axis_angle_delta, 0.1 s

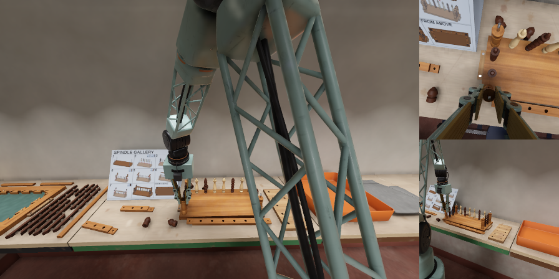R 636 100 962, 11 -4 -99, -33 -94 0, 25. Base. Head -21 20. Camera 67 177 1482, 88 -34 -34, -36 -93 0

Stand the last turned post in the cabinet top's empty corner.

position: 0.0 0.0 0.1; gripper: 3.9
